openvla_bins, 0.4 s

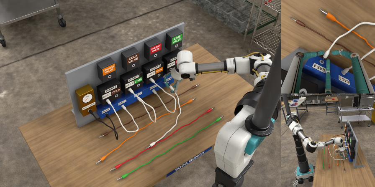R 180 -34 1988, -16 48 86, -82 42 -39, 30, tips 0 -21 199, 18 11 199, -19 11 199. Base. Camera 1492, -1 -69 -73

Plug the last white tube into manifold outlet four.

127 129 131 128 128 128 43 128 128 128 128 128 128 128 128 128 128 128 128
